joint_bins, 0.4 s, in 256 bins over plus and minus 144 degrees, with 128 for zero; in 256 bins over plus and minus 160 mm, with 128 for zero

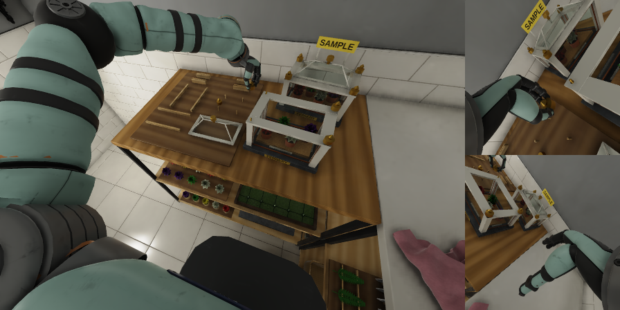R joints -32 113 66 122 120 -78 58, 428 -300 287, 0 0 -100, 98 20 0, 81, tips 13 -10 103, 18 89 104, 3 90 105. L joints 111 54 -106 77 108 -44 39, 669 162 148, 0 1 -100, -93 36 0, 15, tips 12 -25 104, 21 -54 105, 5 -52 105. Torso joints 205. Base. Head 20 47. Camera 156 27 493, 50 23 -83, 34 -94 -6

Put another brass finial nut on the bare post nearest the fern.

128 128 128 128 128 129 128 255 128 128 128 128 128 128 128 128 128 133 124 127 131 126 126 137 1 128 128 128 128 128 128 128 128 128 129 128 128 128 128 128
